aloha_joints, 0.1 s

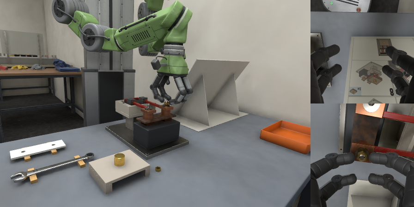R joints -34 2 41 65 128 137 -40, 450 55 124, 0 0 -100, -92 -39 0, 19, tips 19 -18 130, 18 18 131, -18 17 130, -18 -17 130. L joints -2 -52 44 125 109 161 32, 250 191 168, 0 -1 -100, -20 98 0, 72, tips 18 44 146, 18 -44 147, -18 -44 147, -18 44 147. Torso joints 820. Base. Camera 948 -262 271, -86 45 -25, 46 89 5
[-0.038, -0.907, 0.775, 2.180, 1.894, 2.815, 0.560, 0.57, 0.018, 0.044, 0.146, 0.018, -0.044, 0.147, -0.018, -0.044, 0.147, -0.018, 0.044, 0.147, -0.600, 0.033, 0.709, 1.132, 2.232, 2.396, -0.706, 0.15, 0.019, -0.018, 0.130, 0.018, 0.018, 0.131, -0.018, 0.017, 0.130, -0.018, -0.017, 0.130, 0.820, 0.000, 0.000, 0.000]

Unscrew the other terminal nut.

[-0.038, -0.907, 0.775, 2.179, 1.894, 2.816, 0.560, 0.58, 0.018, 0.044, 0.147, 0.018, -0.044, 0.146, -0.018, -0.044, 0.146, -0.018, 0.044, 0.146, -0.590, 0.102, 0.615, 1.169, 2.217, 2.420, -0.227, 0.15, 0.019, -0.018, 0.130, 0.018, 0.018, 0.131, -0.018, 0.017, 0.130, -0.018, -0.017, 0.130, 0.820, 0.000, 0.000, 0.000]
